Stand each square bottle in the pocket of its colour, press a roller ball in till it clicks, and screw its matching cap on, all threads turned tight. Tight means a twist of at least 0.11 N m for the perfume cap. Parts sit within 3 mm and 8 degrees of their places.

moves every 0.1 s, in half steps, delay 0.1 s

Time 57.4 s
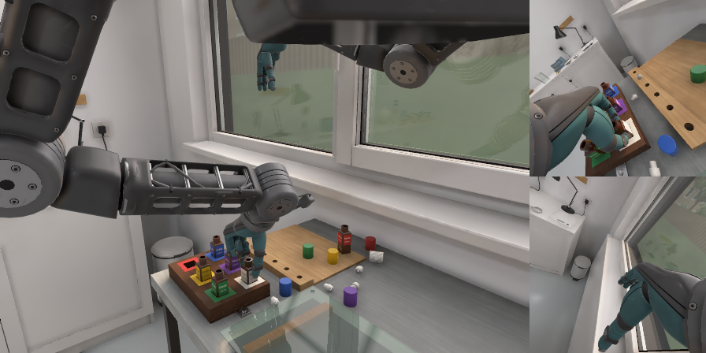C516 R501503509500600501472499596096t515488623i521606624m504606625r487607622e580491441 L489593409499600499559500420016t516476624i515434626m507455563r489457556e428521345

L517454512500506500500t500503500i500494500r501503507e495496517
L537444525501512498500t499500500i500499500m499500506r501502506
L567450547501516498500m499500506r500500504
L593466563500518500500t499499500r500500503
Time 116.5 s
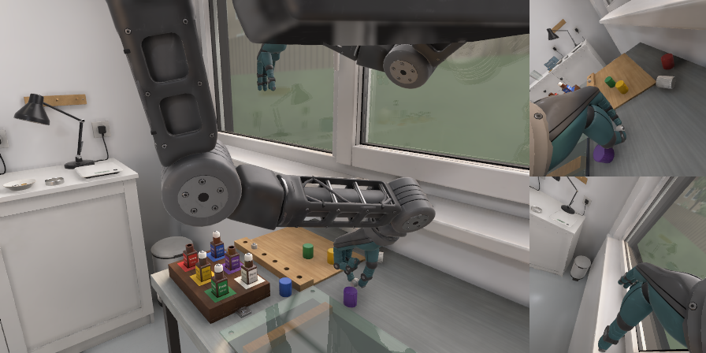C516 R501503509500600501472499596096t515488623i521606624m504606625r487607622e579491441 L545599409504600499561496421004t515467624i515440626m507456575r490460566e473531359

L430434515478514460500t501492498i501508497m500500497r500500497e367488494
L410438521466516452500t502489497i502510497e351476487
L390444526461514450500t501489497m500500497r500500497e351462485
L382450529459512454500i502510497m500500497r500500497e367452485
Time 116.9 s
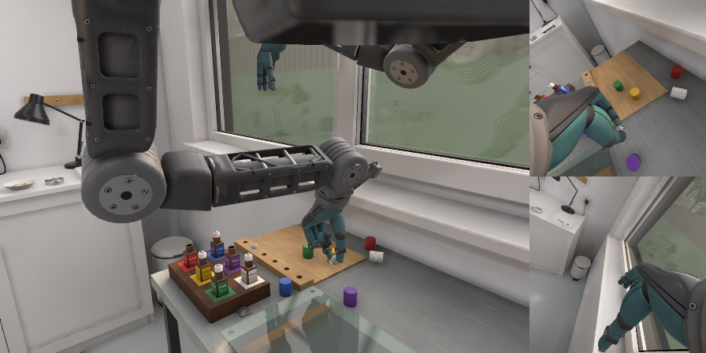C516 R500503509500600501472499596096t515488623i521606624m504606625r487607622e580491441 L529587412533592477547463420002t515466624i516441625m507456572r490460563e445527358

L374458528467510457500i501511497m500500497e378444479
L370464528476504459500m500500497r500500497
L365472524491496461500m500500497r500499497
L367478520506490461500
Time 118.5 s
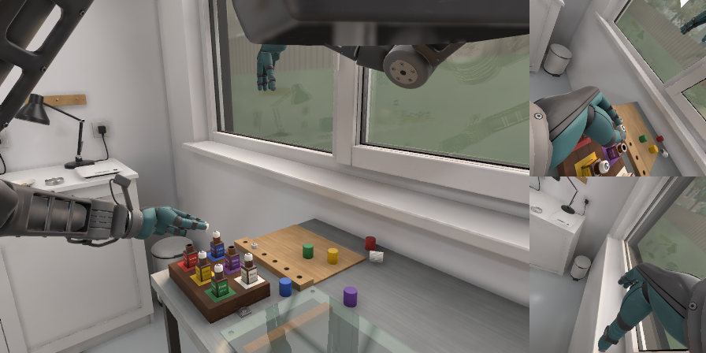C516 R501503509500600501472499596096t515488623i521606624m504606625r487607622e579491441 L460577425597523509514481403003t515466624i516441625m507455562r490457555e427518320

L455524509538502464500
L464528508532502472500
L477530503522502485500
L489526500511500494500
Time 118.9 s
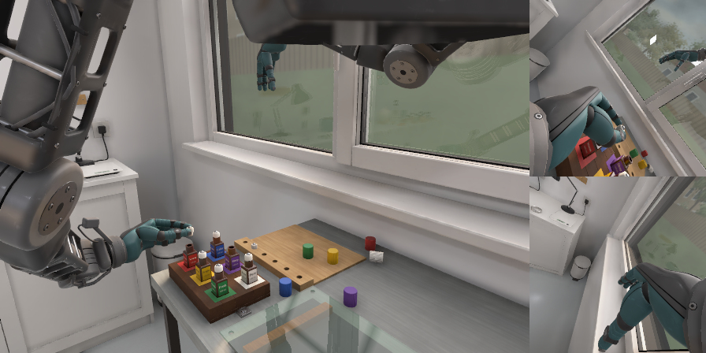C516 R501503509500600501472499596096t515488623i521606624m504606625r487607622e579491441 L453581427599500511511501401003t515466624i516441625m507455562r490457555e437526336

L496518498503500499500
L501510498
hold
hold
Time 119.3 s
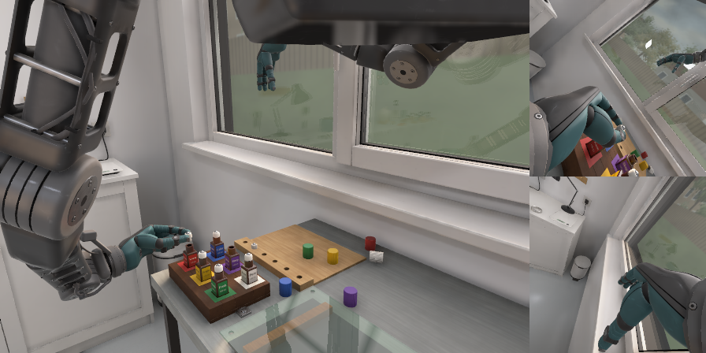C516 R501503509500600501472499596096t515488623i521606624m504606625r487607622e579491441 L452583426599500511511502401003t515466624i516441625m507455562r490457555e438526340

L500500500
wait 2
L498508499499500497500t502489497
L498514499497500497500
L499514502
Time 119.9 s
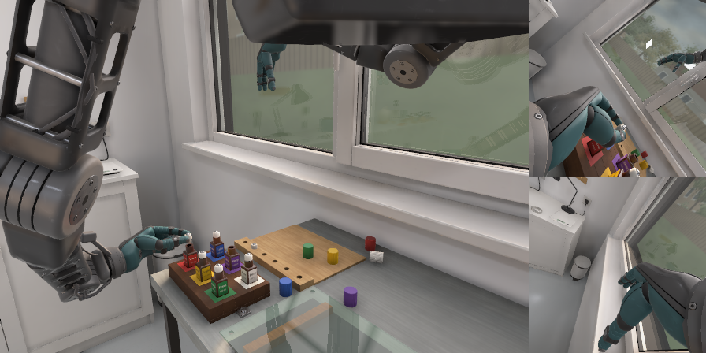C516 R501503509500600501472499596096t515488623i521606624m504606625r487607622e579491441 L452585426599498511511501401003t515466624i516441625m507455562r490457555e438527342

L500512500
L500510500
L500510500
L500508500
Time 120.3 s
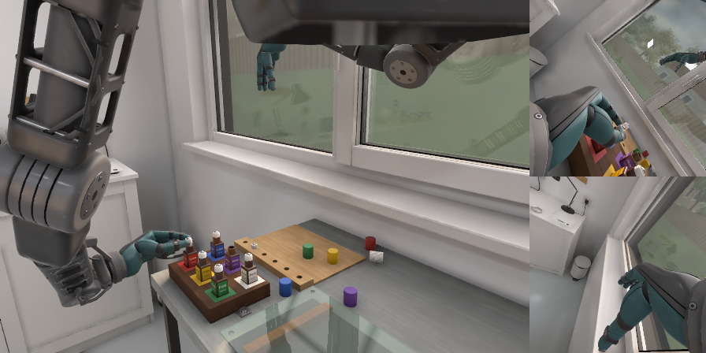C516 R501503509500600501472499596096t515488623i521606624m504606625r487607622e579491441 L452587426599498511511501401003t515466624i516441625m507455562r490457555e438527344

L499506502
hold
hold
hold
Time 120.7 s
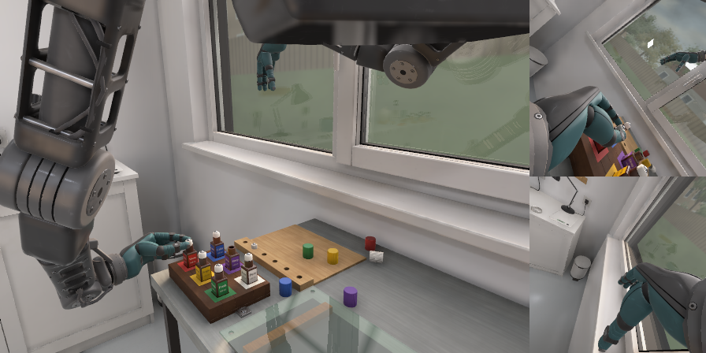C516 R501503509500600501472499596096t515488623i521606624m504606625r487607622e579491441 L452588427599498511511501401003t515466624i516441625m507455562r490457555e439526346

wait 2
Lt501495498i500505498
Lt499500500i500501500
Lt500502500i500498500
L500498500t500504500i500496500
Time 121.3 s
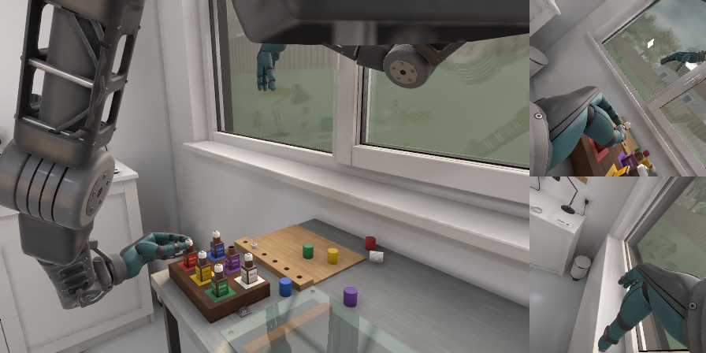C516 R501503509500600501472499596096t515488623i521606624m504606625r487607622e580491441 L452588427599498511511501401005t515467624i516440626m507455562r490457555e439526346

L500490500t501508500i500492500m500500502r500501503
L500480500500502500500t500507500m500503504r500501505
L507468505500508511500m499500506r500501505
L516460514498516523500i499498500m499500506r500501505
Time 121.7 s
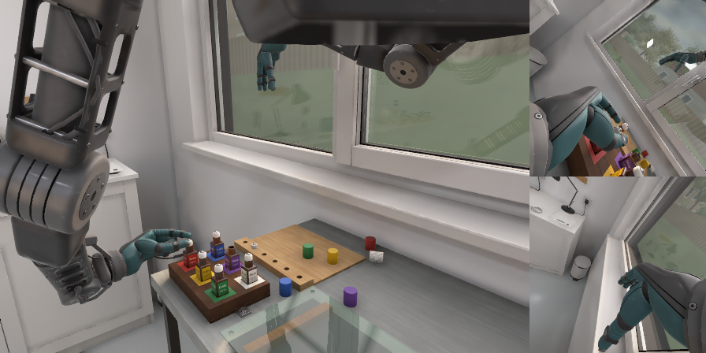C516 R501503509500600501472499596096t515488623i521606624m504606625r487607622e579491441 L453584427600501509509501400015t515474624i516432626m507457566r490458560e437526341

L529458524499524537500m500500506r500501505
L539462530500528544500m500500502r500501505e451474483
L538474532500528544500m500500502r500501503
L531486524502522536500m500500502
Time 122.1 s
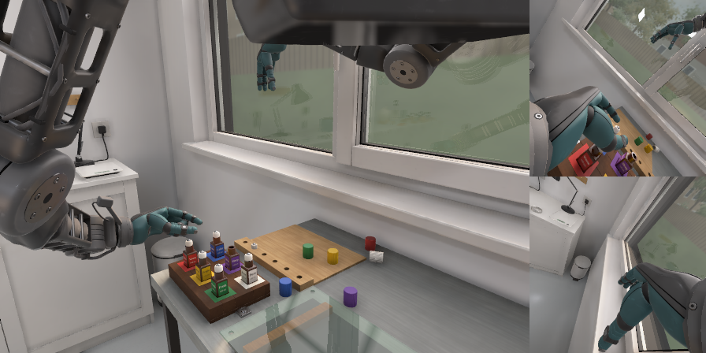C516 R501503509500600501472499596096t515488623i521606624m504606625r487607622e579491441 L459578431595529490490501401016t515475624i515431626m506456571r490459565e428522337

L521498516503514523500m500500503
L514506508501508512500
L505506504500504504500m500500502
L501502503
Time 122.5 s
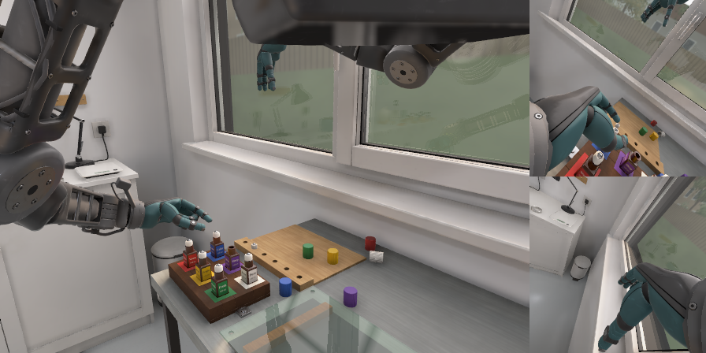C516 R501503509500600501472499596096t515488623i521606624m504606625r487607622e579491441 L462579433590540484482500402016t515475624i515431626m506457573r490460566e427520340

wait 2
Lt500501500i500499500
Lt500508502i500490502
Lt499522502i499476501
Lt500531500i500469499
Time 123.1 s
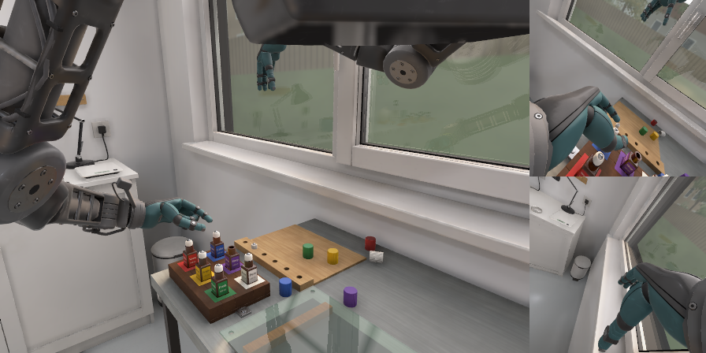C516 R501503509500600501472499596096t515488623i521606624m504606625r487607622e579491441 L462579434590540484482501402024t515480625i515425627m507457574r490460566e427521340

Lt500529497i500474496
hold
hold
hold
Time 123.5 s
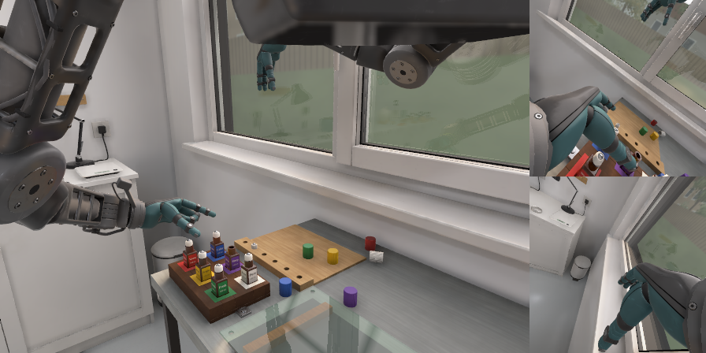C516 R501503509500600501472499596096t515488623i521606624m504606625r487607622e579491441 L462579434590540484482501402068t515510624i515396624m507457574r490460566e427521340

hold
Li501500500
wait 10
L504492502501504507500t500497501i499506502
L507484503502508514500t500488501i499518497
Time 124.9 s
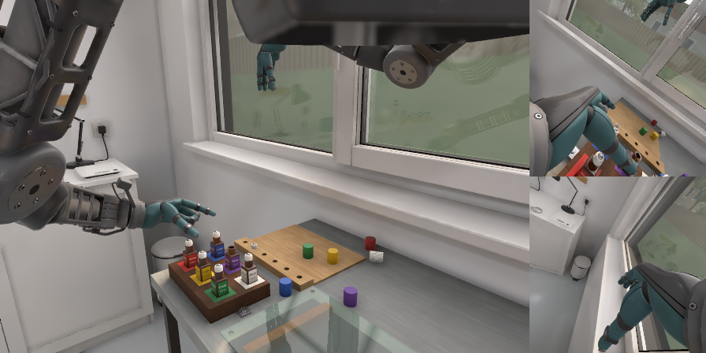C516 R501503509500600501472499596096t515488623i521606624m504606625r487607622e579491441 L462579434590540484482501402072t515512623i516395624m507457574r490460566e426520340

L513478510507516525500t500489501
L521480516508524536500t500488500i500513493
L536484527516532548500t501491496i502512485
L551490533521540557500t500489490i501511487
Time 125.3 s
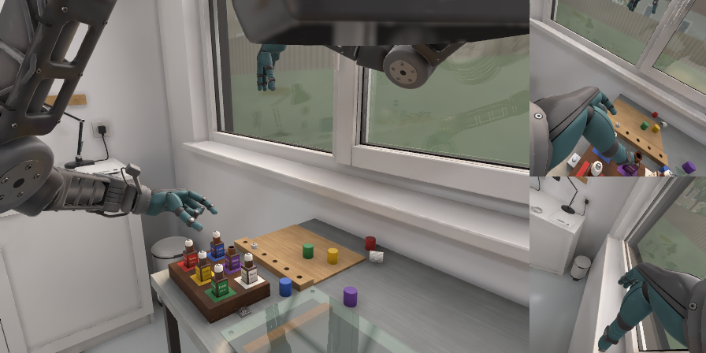C516 R501503509500600501472499596096t515488623i521606624m504606625r487607622e579491441 L465576435580555477472501404050t515500624i515413620m507457574r490460566e423518341

L564502539526542560500t501487483i502510491
L569514541532544558500t501490486i501509498
L571528538538542554500t501489491i501505499
L568538534541542551500t501490497i501505500
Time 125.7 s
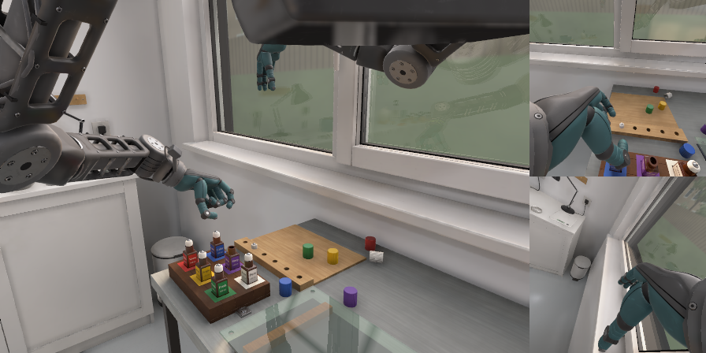C516 R500503509500600501472499596096t515488623i521606624m504606625r487607622e579491441 L475577442544585472445501416028t516485609i517427608m507457574r490460566e422515352

L560550528543540547500t500497499i501505499
L549558524540536539500t500491497i502513495m500500497r500500498
L535562515529526528500t500499500i499500500m499500500r500500501
L522560510517514516500t500498500i499496501r500500501
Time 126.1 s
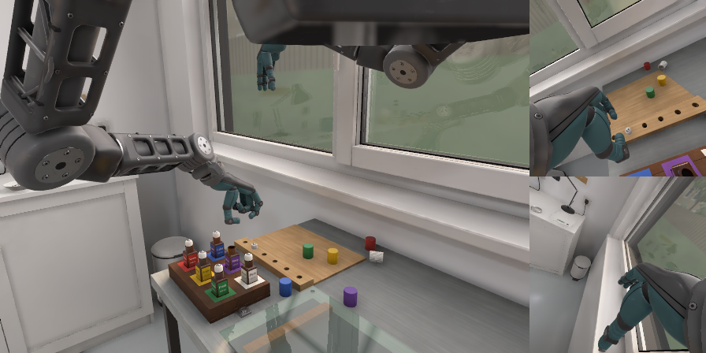C516 R501503509500600501472499596096t515488623i521606624m504606625r487607622e579491441 L487589450505600495422501438012t517475605i518438605m507457573r490460565e430518360

L511546505508506506500m500500502
L504530502504502502500
L498514499
hold
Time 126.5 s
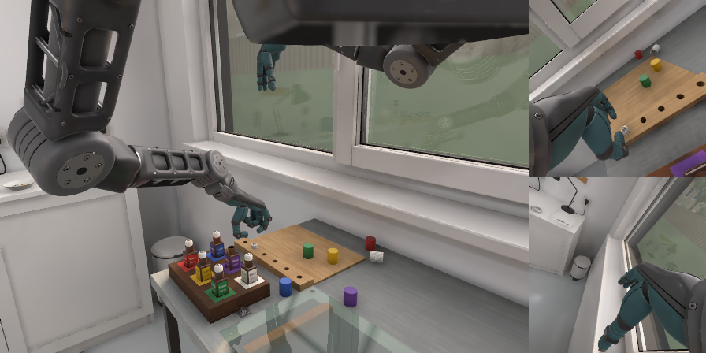C516 R501503509500600501472499596096t515488623i521606624m504606625r487607622e579491441 L489597451500600501419500441015t517475606i517432607m506457574r490460566e433520361

hold
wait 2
L503508503
L507516505
L509528504
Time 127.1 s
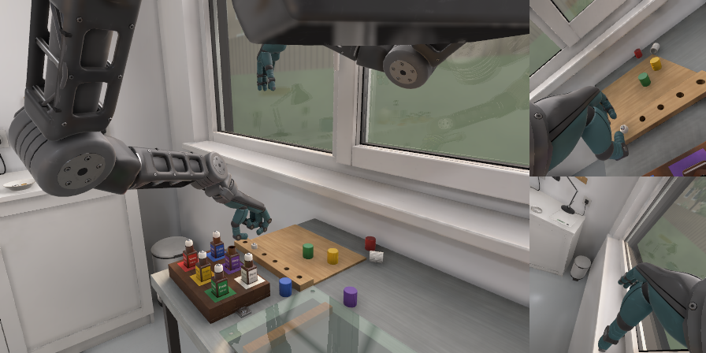C516 R500503509500600501472499596096t515488623i521606624m504606625r487607622e579491441 L489598451500600501419500441015t517475606i517432607m506457575r490460566e433520361

L505536502
L502532501
L502522501
hold
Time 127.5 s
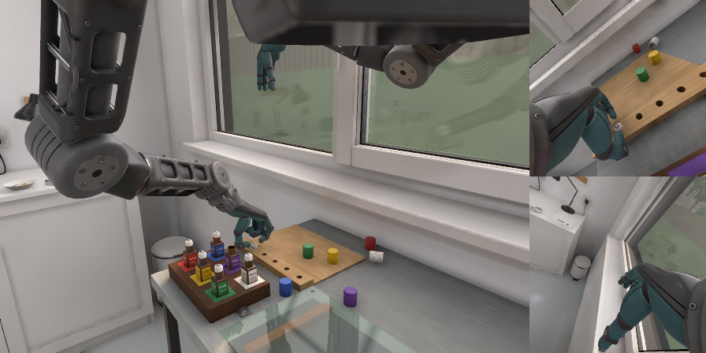C516 R501503509500600501472499596096t515488623i521606624m504606625r487607622e579491441 L491604452500600500419500441015t517475606i517432607m506457575r490460566e437522363

L500504500
hold
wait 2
Lt501495500i501505500
hold
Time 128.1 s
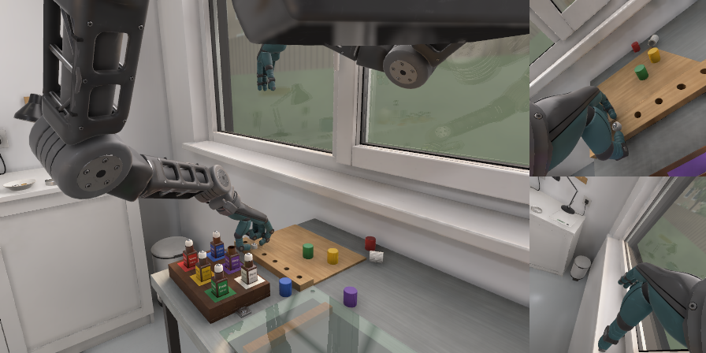C516 R501503509500600501472499596096t515488623i521606624m504606625r487607622e579491441 L491605452500600501419500441014t517474606i517433607m506457575r490460566e438522363

hold
Li500505500
Lt500499500
Lt500498500i500504500
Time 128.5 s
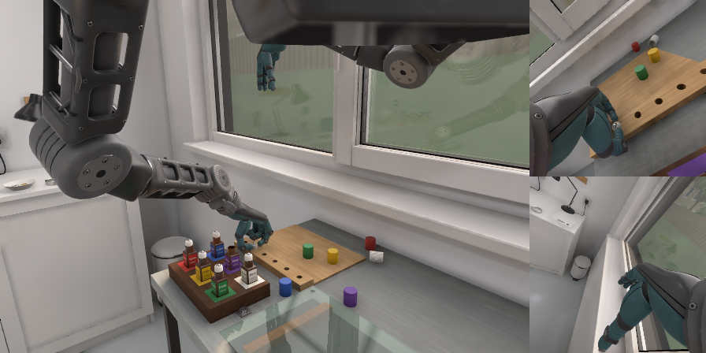C516 R501503509500600501472499596096t515488623i521606624m504606625r487607622e579491441 L491605452500600501419500441007t518470606i518438608m506457575r490460566e438522363

Lt500497500i501505500
Lt500496500
Lt500500499i500501500
Lt500498498i500502498m500500498r500500498
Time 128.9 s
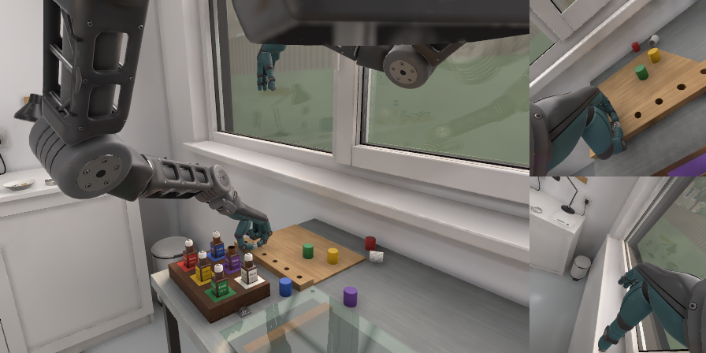C516 R501503509500600501472499596096t515488623i521606624m504606625r487607622e579491441 L491605452500600501419500441004t517468607i519441608m506457575r490460566e438522363

L500494500m500500497r500500497
L500486500t501496499i501504498m500500497
L500480500t501498500i501504499m500500497r500500497
L498480499t500499500i500503499m500500497r500500497
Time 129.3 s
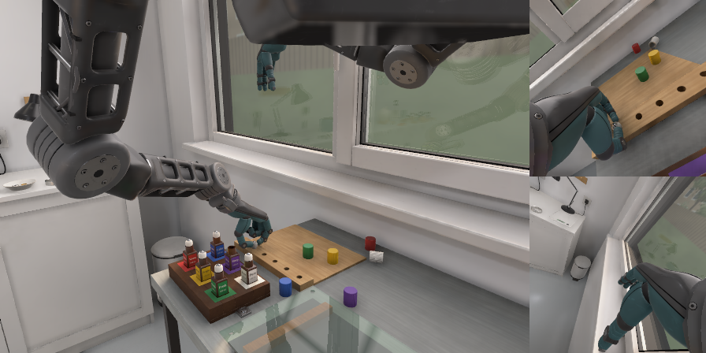C516 R501503509500600501472499596096t515488623i521606624m504606625r487607622e579491441 L491603452500600501419500441004t518467606i518441608m506457572r490460563e437522363

L500480500t500498499m500500497
L500484500r500499498
L500490500
hold
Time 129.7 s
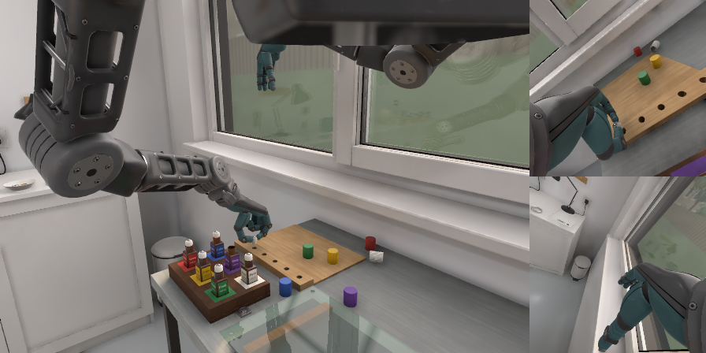C516 R501503509500600501472499596096t515488623i521606624m504606625r487607622e579491441 L491600452500600501419500441004t518467606i518441608m506457568r490459560e435521362

L500498500
hold
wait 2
L499488497500504500500
L496476489500510500500
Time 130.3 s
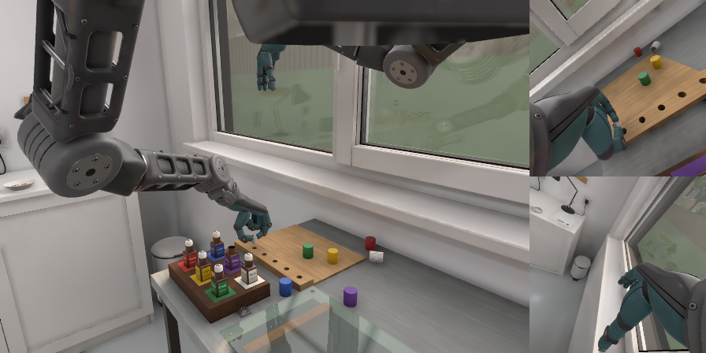C516 R501503509500600501472499596096t515488623i521606624m504606625r487607622e579491441 L491599451500600500419500441004t518467606i518441608m506457568r490459560e435521362

L490460474500520500500
L481448454500530500500
L474440430500538500500
L467440411498542499500e429458458
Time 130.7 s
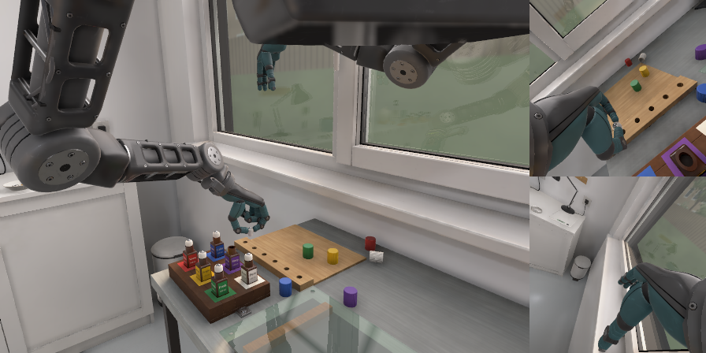C516 R501503509500600501472499596096t515488623i521606624m504606625r487607622e579491441 L487589443500600501409501459004t518467606i518441608m506457568r490459560e425516358

L465452406498544499500t499498499i501504498
L468466414498542499500m500499499
L478492436498532499500m500499498r500500499
L485512459498520499500t500497498i501505497r500499498
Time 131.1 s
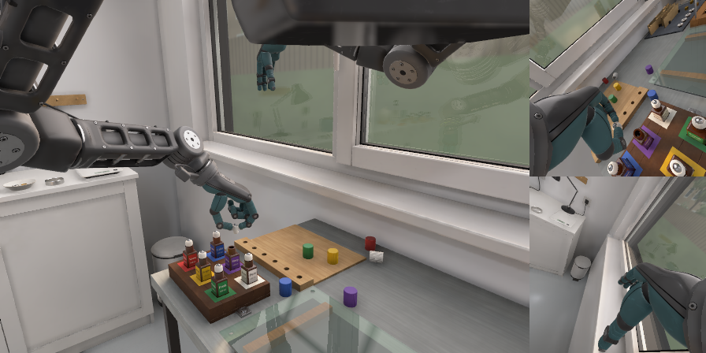C516 R500503509500600501472499596096t515488623i521606624m504606625r487607622e579491441 L481581427500600501401500483004t517467606i518441608m506456568r490459560e416510351

L494520480498510499500t500498499m500500498
L499518493t500499499i500503498
L500510500m500500501r500500501
Lr500501502
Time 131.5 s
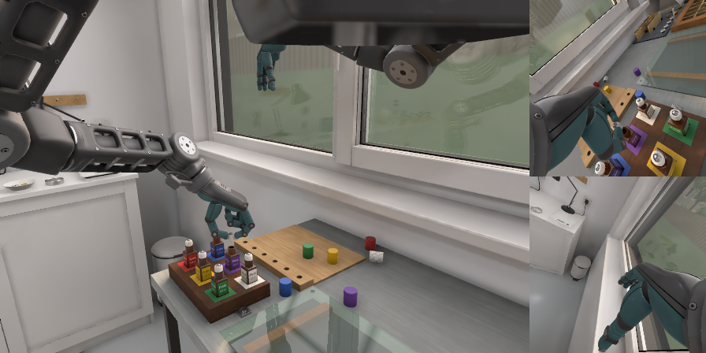C516 R501503509500600501472499596096t515488623i521606624m504606625r487607622e579491441 L480585423501600500401501490004t517467606i518441608m506456566r490458558e414509349

hold
L500500500
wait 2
L500504500493500501500
L500506500488500501500
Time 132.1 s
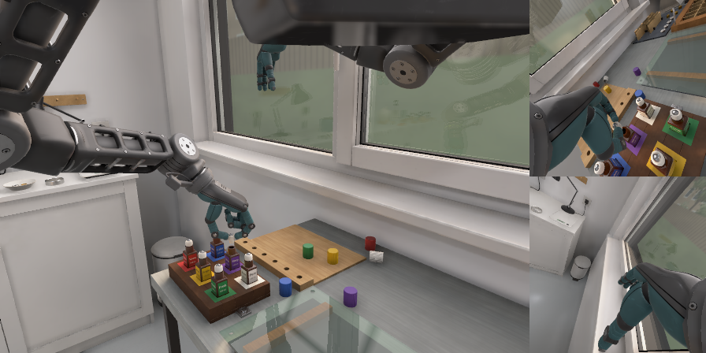C516 R501503509500600501472499596096t515488623i521606624m504606625r487607622e579491441 L480585423501600500401501490004t517467606i518441608m507456567r490459560e415509349

L499508502491500500500
L498508499
L498508499
L502510501
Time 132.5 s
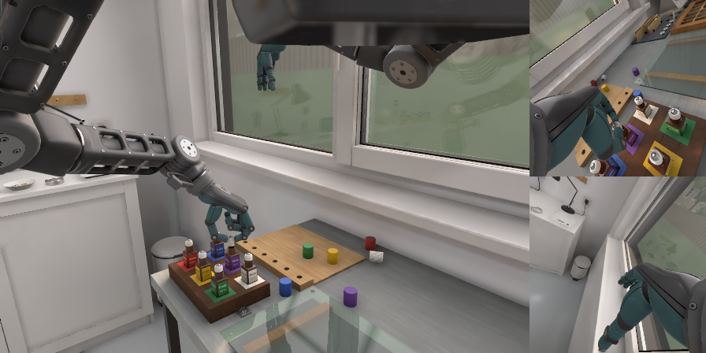C516 R500503509500600501472499596096t515488623i521606624m504606625r487607622e579491441 L479587423500600494401500490004t517467606i518441608m507456567r490459560e416510351

L502510501
L500510500
L498508499
L500506500
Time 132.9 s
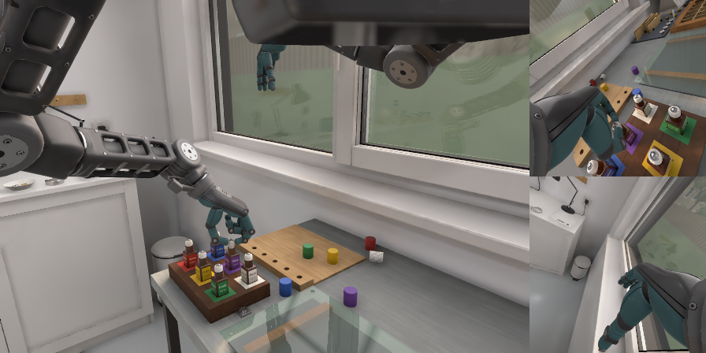C516 R501503509500600501472499596096t515488623i521606624m504606625r487607622e579491441 L479589423500600494401500490004t517467606i518441608m507456567r490459560e417511351

hold
hold
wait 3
Lt500499500i500502499
L500500500500498500500t501500500i500501500
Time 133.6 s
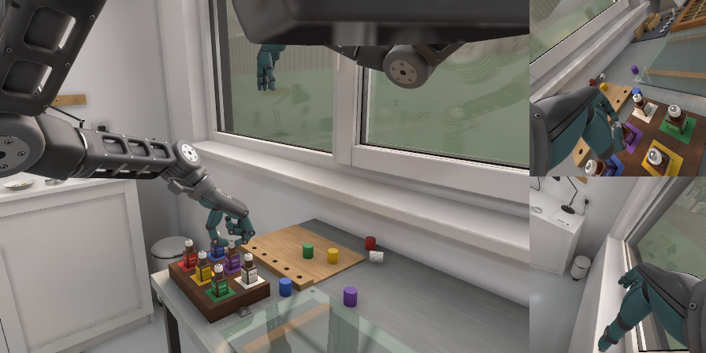C516 R501503509500600501472499596096t515488623i521606624m504606625r487607622e579491441 L480589423500600495401500490004t517467606i518441608m507456567r490459560e417511351

Lt500502500i500498500
L500498500500500500500t500505502i500495500
L500488500t499509500i499490499m500500502r500500502
L500474500501502498500t499506500i499492500m500501504r500501504
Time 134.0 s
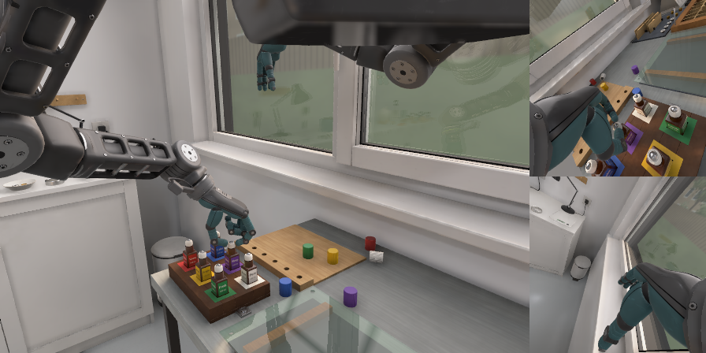C516 R501503509500600501472499596096t515488623i521606624m504606625r487607622e579491441 L480589423500600495401500489009t518471607i518437608m506456567r490459560e417511351

L496458498503500488500i499496500m500501505r500501504
L494452499505500478500t500500499m500500504r500501504
L492470499506500476500m500500503
L496490500505500483500
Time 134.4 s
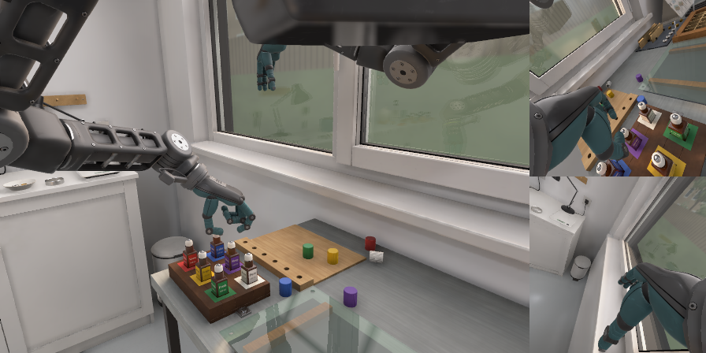C516 R500503509500600501472499596096t515488623i521606624m504606625r487607622e579491441 L479581423510599497401509490016t517475607i517431608m506456572r490460565e414509349

L498502499504498491500
Lm500500501
L500502500500500500500
hold
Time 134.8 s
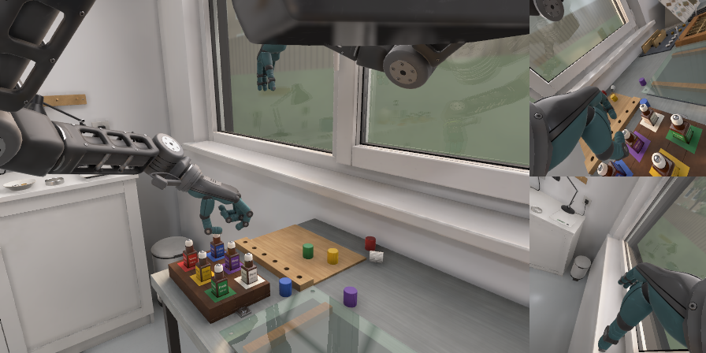C516 R500503509500600501472499596096t515488623i521606624m504606625r487607622e579491441 L479580423516599499402516489016t517475606i517432608m506457574r490460566e414509346

hold
Lt513493503i500492503m499500506r500500502
Lt536476501i500466509m498489531r500501516
Lt547457490i501440499m497447551r497475547
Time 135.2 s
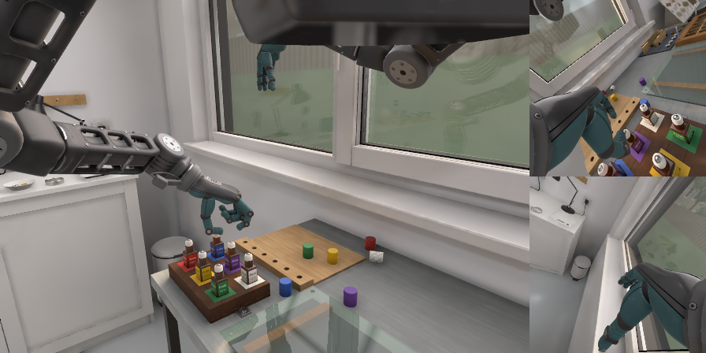C516 R501503509500600501472499596096t515488623i521606624m504606625r487607622e579491441 L479581423516599499402515489015t531468610i516421613m506457584r490461570e414509346

Lt537444475i506438486m498403529r494424547
Lt507442466i508463484m500402495r493402519
Lt491459473i508484489r495418484
Lt493481484i505496496m501487491r499469485
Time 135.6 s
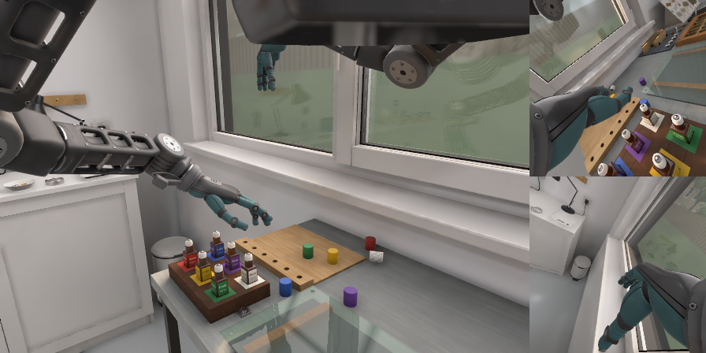C516 R501503509500600501472499596096t515488623i521606624m504606625r487607622e579491441 L479581423516599499402515489034t568409582i523362602m504358612r483378615e414509346

Lt494497499i499509509m500507506r500493494
Lt496514511i492538525m499548521r501519512
Lt487529515i491571527m500589499r504569512
Lt476542509i495576515m502589467r507594479
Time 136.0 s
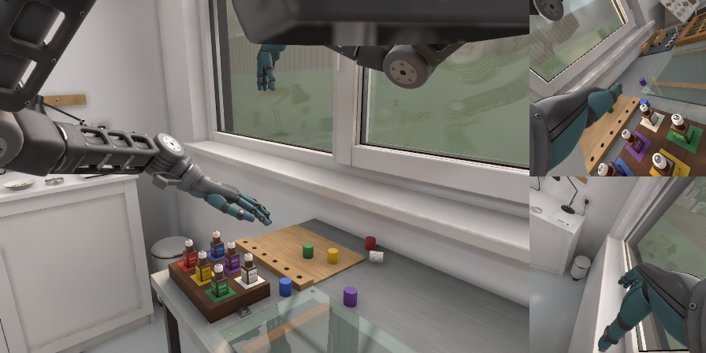C516 R501503509500600501472499596096t515488623i521606624m504606625r487607622e579491441 L479581423516599499402515489009t557405582i520381618m504380623r483372611e414509346

Lt468544497i499557501m503556452r506575454
Lt475531493m502518467r504532452
Lt487515495
Lt494503496m500501494r500500492
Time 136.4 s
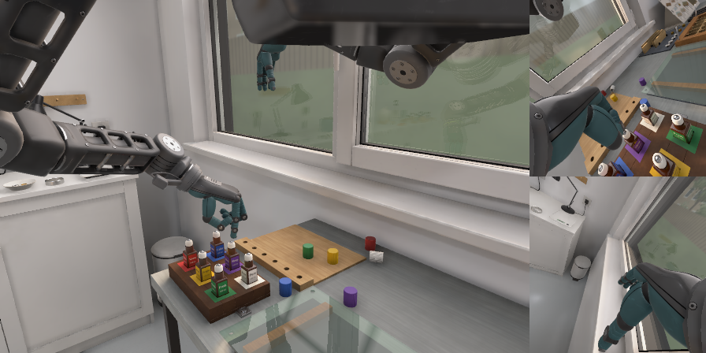C516 R501503509500600501472499596096t515488623i521606624m504606625r487607622e579491441 L479581423516599499402515489000t525452582i517449625m506456579r490460571e414509346

L500498500t498502499i500501500r500500497
L498492499502500496500t498502499
L498486499502500490500i500502500
L495486498505500483500t499502500
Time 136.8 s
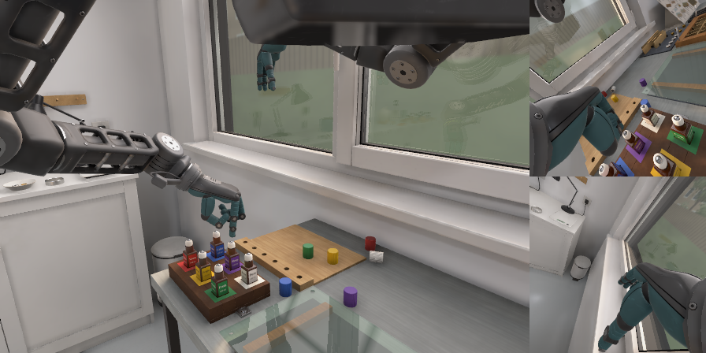C516 R501503509500600501472499596096t515488623i521606624m504606625r487607622e579491441 L479579423517599500402517489000t522454580i517450625m506456574r490460566e413509346

L495488498508500477500
L495498498506500481500
L498506499503500488500i500501500
hold
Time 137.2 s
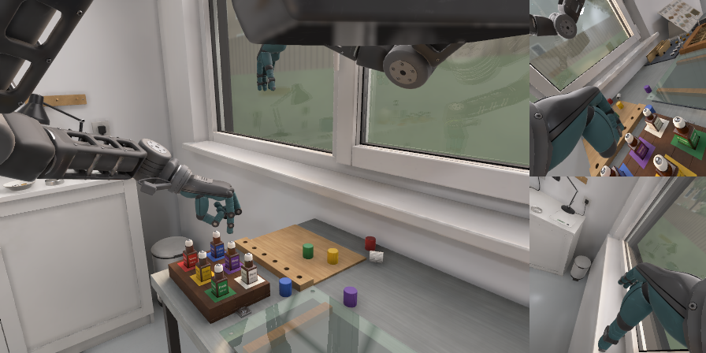C516 R501503509500600501472499596096t515488623i521606624m504606625r487607622e579491441 L478578423531595504405531490000t521456581i517452624m506456574r490460566e414509343

L500504500i500500501
hold
hold
hold
L498510499
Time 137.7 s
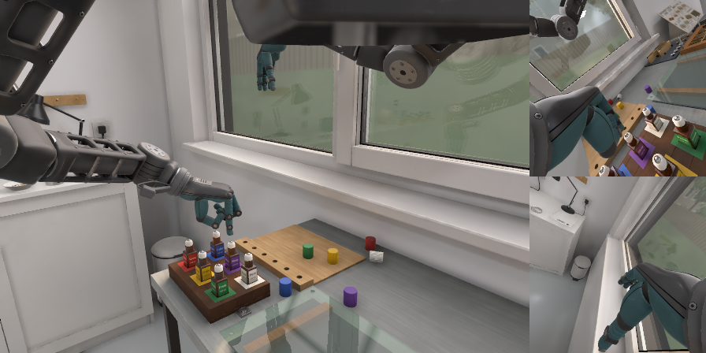C516 R501503509500600501472499596096t515488623i521606624m504606625r487607622e579491441 L478579423531595504406531490000t521456580i517453624m506456574r490460566e414510343

L496518498
L498522499
L498520499
L498520499
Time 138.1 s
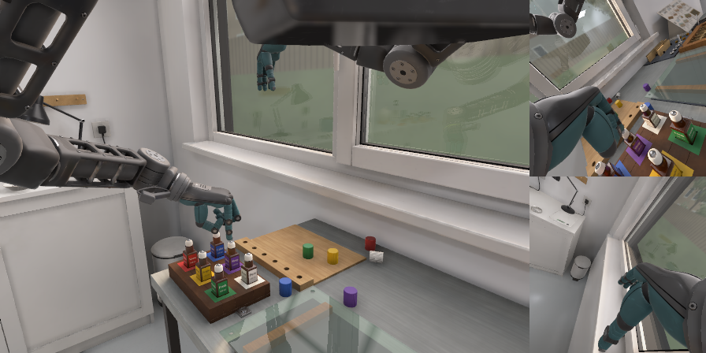C516 R501503509500600501472499596096t515488623i521606624m504606625r487607622e579491441 L478582422531595504406531490000t521456580i517453624m506456574r490460566e416511343

L496522500
L496528498
L496534498
L495534496i499499500
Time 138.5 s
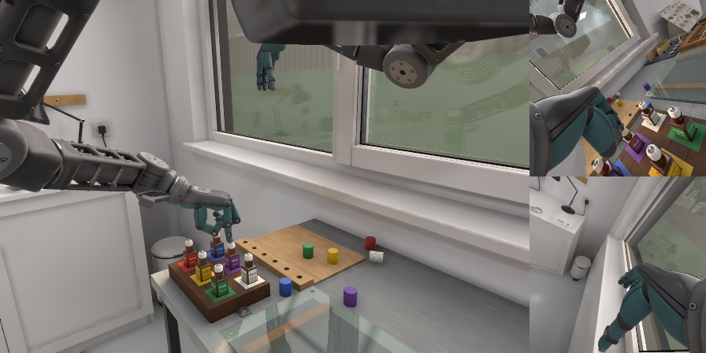C516 R500503509500600501472499596096t515488623i521606624m504606625r487607622e579491441 L477583423533594504406533491000t521456580i517452625m506456574r490460566e416512343

L497530497
L502516496i500501500
L506498496e491492500
L511480490
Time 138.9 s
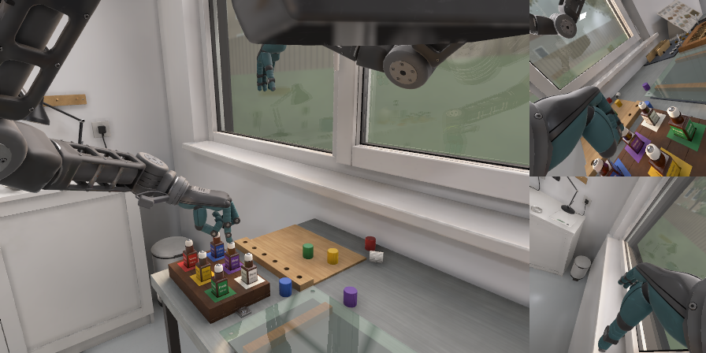C516 R501503509500600501472499596096t515488623i521606624m504606625r487607622e580491441 L478583422532595504406532491000t521456580i517452625m506456574r490460566e416511343

L518464479
L532468457
L545484437
L545502437
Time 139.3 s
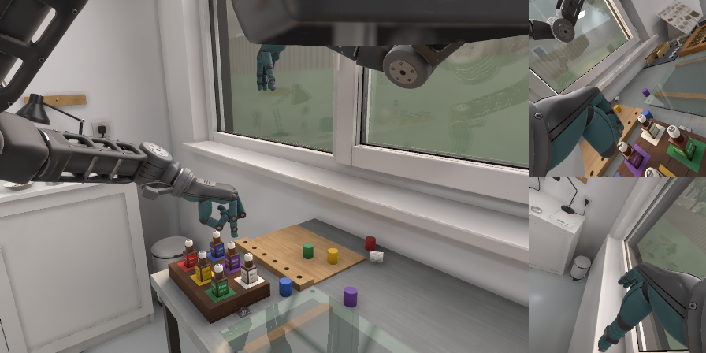C516 R500503509500600501472499596096t515488623i521606624m504606625r487607622e579491441 L484578415531595504405531490000t521456580i517452625m506456574r490460566e412508337

L534512454
L519516478
L508518492
L502518501
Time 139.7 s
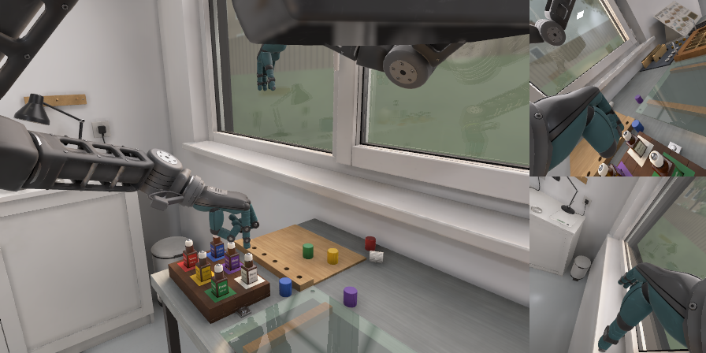C516 R501503509500600501472499596096t515488623i521606624m504606625r487607622e579491441 L488580408531595504405531490000t521456580i517452625m506456574r490460566e412508334

L500520500
L498522499
L496524498
L494526499
